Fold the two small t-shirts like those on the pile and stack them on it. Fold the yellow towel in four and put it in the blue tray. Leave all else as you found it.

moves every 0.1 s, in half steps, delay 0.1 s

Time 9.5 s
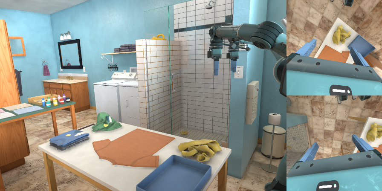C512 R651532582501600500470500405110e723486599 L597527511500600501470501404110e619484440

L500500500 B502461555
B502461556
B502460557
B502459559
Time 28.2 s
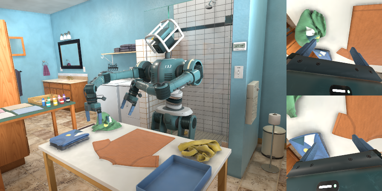C512 R416599546500600500578500437110e424534620 L464595589461592495556519420110e526549528

L555516493509476464500
L552512494509480468500
L544506497509484473500
L536504498506488476500
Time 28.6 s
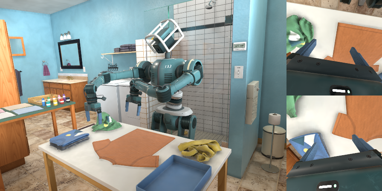C512 R416599546500600500578500437110e424534620 L476598587486599497572509432110e527554528

L530502499503490481500
L522500500503492486500
L514500498503496490500
L506500500500498496500
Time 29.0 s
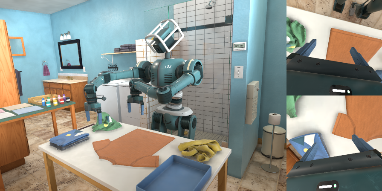C512 R416599546500600500578500437110e424534620 L482599587499600500578501437110e528555528

hold
hold
hold
R499524498500500500487 L501524504500500500487
R500548494500500500474 L501548508500500500474
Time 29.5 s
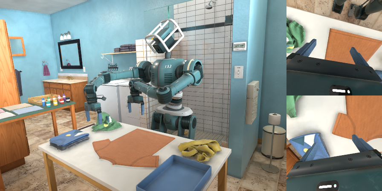C512 R416599546500600500578500437110e424534620 L482599587500600500578500437110e528556528

R500558494 L502556510
R500554494500500500471e507518484 L502552510500500500471
R499550496 L501550508
R498546494500500500476 L501548508500500500476
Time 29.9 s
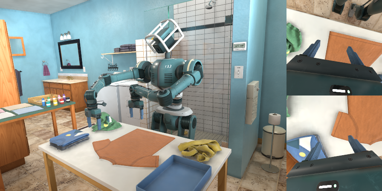C512 R415610545500600500578500437082e425539618 L483609589500600500578500437082e529561530

R500544496 L500544506
R499540496500500500481 L500540506501500502481
R499536496 L500536506
R501532497500500500482 L501532504500500500482
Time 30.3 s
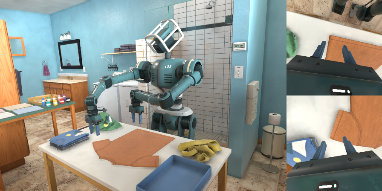C512 R415619544500600500578500437050e427543615 L483619591500600500578500437050e530565532

R501528497 L501528504
R499524498 L501524502
R500522500 L500522500
R500520500 L500518500
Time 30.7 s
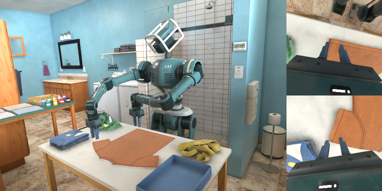C512 R415625544500600500578500437032e428547614 L483625591500600500578500437032e531568533

R500516500 L500516500
R500516500 L500516500
R500514500 L500514500
R500512500 L500512500
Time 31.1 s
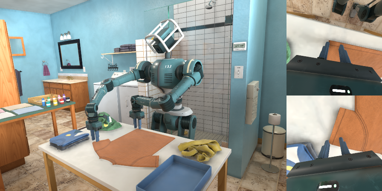C512 R415629544500600500578500437032e429549613 L483629591500600500578500437032e532569534

R500508500 L500508500
R500506500 L500506500
hold
hold
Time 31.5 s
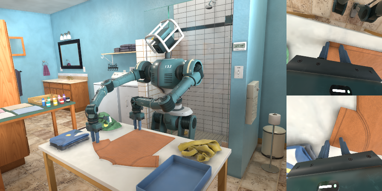C512 R415631544500600500578500437032e430550612 L483631591500600500578500437032e532570534

hold
R500502500 L500504500
R502506499
R502506499 L500506500
R499506498 L499508498
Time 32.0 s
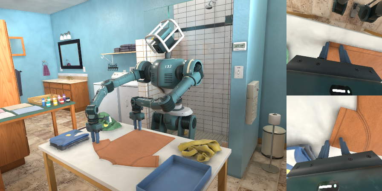C512 R415632544500600500578500437032e430550612 L483631591500600500578500437032e532570534

hold
R500504500
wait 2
R502504499500500500495 L501506497500500500495
R504504499500500500490 L503504497500500500490
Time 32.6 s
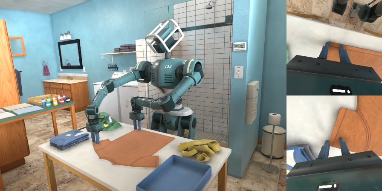C512 R415632543500600500578500437032e430551612 L483631591500600500578500437032e532570535

R503504497 L503504497
R503504497500500500496 L503504497501500502496
R505504496 L505504496
R506504498500500500496 L504506494500500500496
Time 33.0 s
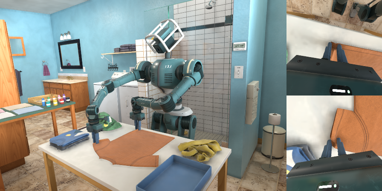C512 R416632543500600500578500437018e430551612 L484631591500600500578500437018e533570534

R506504498 L504506494e501496493
R504504499500500500493 L505504496500500500493
R507504495500500500493 L508504493500500500493
R507504495 L506506493
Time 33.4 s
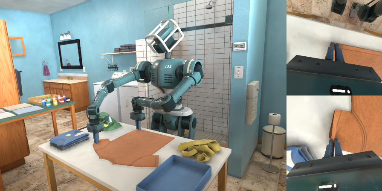C512 R417632542500600500578500437004e430551611 L485631590500600500578500437006e533570533

R505504496502500499495 L505506496
hold
hold
hold
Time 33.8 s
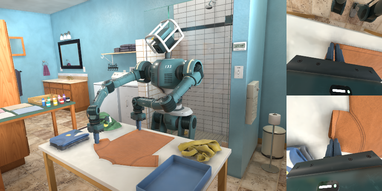C512 R418632541500600500578500437002e431551610 L485631590500600500578501437006e534570532

hold
R506482498e494482502 L503496497500500500500
R509462494498500501500 L503488497
R512452491499500503500 L503484497501500504500
R513454490 L504484499503500503500
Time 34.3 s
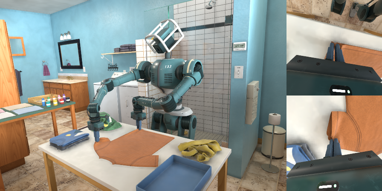C512 R419627540499600500578500437002e430548611 L486630589499600501578501437006e534569531

R516458487499500503500 L503484497503500503500
R517460484500500504500 L505484496504500505500
R519462484500500504500 L507486495504500505500
R522462480500500504500 L507486495504500505500
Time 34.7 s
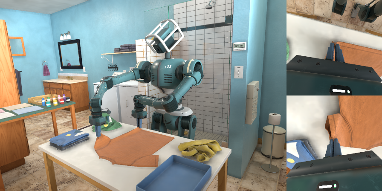C512 R422618538497600499578502437002e429544611 L487626588496600503578505437006e536569528

R525466481500500504500 L506488493504500505500
R528468478500500504500 L509488494505500507500
R530470477498500505500 L510490494505500507500
R531474475498500505500 L510490494507500508500
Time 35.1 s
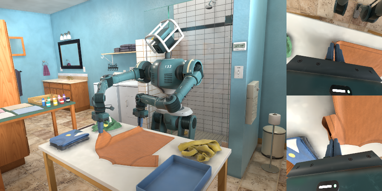C512 R428611533493600499578504437002e430540608 L488624587492599507577511437006e539569524

R533476474499500507500e512482476 L508490493507500508500
R535480473500500506500e515480472 L508492493507500508500
R535482473499500507500 L510494492506500509500
R532486472499500507500 L512494493506500509500
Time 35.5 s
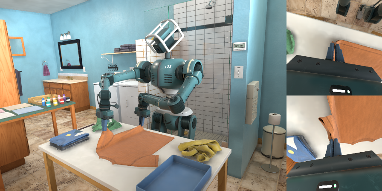C512 R435606528489599498577507437002e432537603 L490622585486598512576518438006e544569520

R536490471499500507500 L512494493507500508500
R536494471498500505500 L512498491507500508500
R536496471499500507500 L510498492507500508500
R536500471499500507500 L510498492507500508500
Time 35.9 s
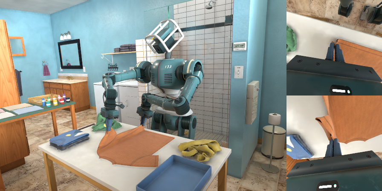C512 R442604521484599496577510437002e436536597 L493621584480597516575526439006e550570516

R536504472499500507500 L510500492506500509500
R536508472499500507500 L510502492506500509500e530498484
R535512473499500507500 L512504491507500508500
R535516473498498505500 L512504491507500508500
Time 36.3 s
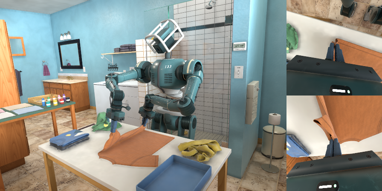C512 R450605515478598495576514437002e442536590 L495621582474594521573534441006e557570513

R533520474498498505500 L510506494507500508500
R531522475499500507500 L509506494506500509500
R529524475 L508508493505500507500
R528528478500500504500 L508510493505500507500
